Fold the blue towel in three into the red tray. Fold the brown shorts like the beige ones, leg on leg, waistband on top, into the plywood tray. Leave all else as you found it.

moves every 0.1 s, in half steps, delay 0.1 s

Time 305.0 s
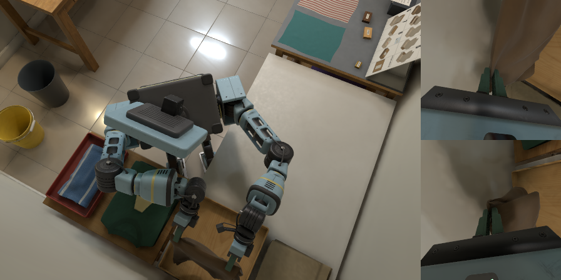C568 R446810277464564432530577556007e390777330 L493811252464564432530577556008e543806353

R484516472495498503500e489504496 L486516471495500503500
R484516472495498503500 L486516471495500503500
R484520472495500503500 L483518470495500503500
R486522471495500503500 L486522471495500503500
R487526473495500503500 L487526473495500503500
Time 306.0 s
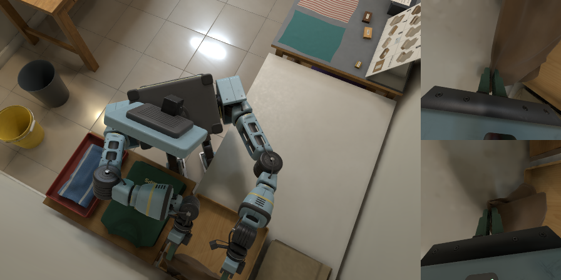C568 R439823263461556427526583550007e386784325 L486824238462556427526583550008e533815347

R497536493504500498500e497510495 L497534493502500499500
R497532495 L496532495502500499500
R499524498502500499500 L498526496502500499500
R499518498 L499518498
R497508499
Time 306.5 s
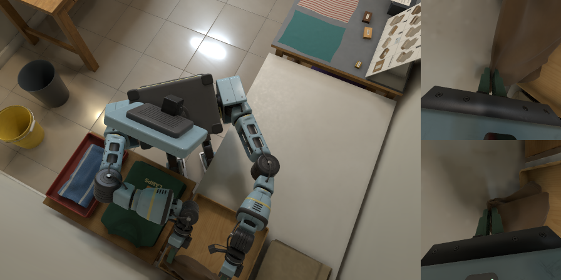C568 R438832261462559428527581552007e386787323 L485832236462558428527581552008e532818346

R498502501 L500502500500500500500
hold
hold
hold
hold
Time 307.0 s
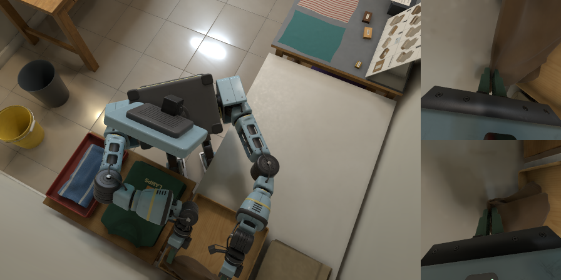C568 R438832261462559428527581552007e386788323 L485833236462558428527581552008e532819346

hold
hold
hold
R496500491 L496498491
R491502482 L491500482
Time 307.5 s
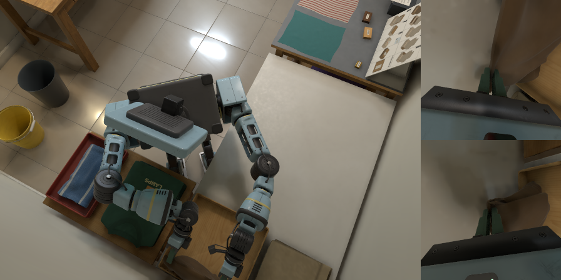C568 R438832261462559428527581552007e386788323 L485833236462558428527581552008e531818345

R492508488502500499500 L492508488502500499500
R502518504505500497500 L502518504505500497500
R514526524509500496500 L513528523508500494500
R520534537513500494500 L522534536512500492500
R523532542514500493500 L523530542513500494500
